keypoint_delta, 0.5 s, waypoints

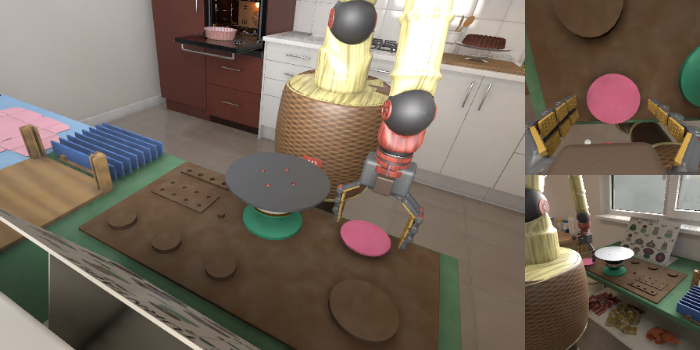R 268 441 501, 1 100 0, -88 1 47, 132. Camera 483, 4 53 85, 100 -7 0

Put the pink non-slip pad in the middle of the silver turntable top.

R499502500500500500499500500
